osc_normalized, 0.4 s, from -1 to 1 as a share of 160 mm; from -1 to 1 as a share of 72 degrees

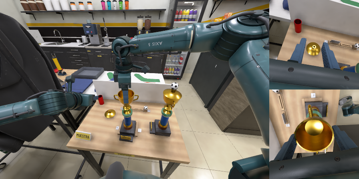R 454 -32 295, 0 0 -100, -99 10 0, 80. L 521 147 247, 79 -23 -57, -28 -96 0, 36. Base. Camera 116 -14 560, 81 -14 -57, -17 -99 0

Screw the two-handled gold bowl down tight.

[0.000, -0.003, -0.001, 0.001, 0.000, -0.005, -0.67, 0.000, 0.000, 0.000, 0.000, 0.000, 0.000, 0.34, 0.000, 0.000, 0.000]
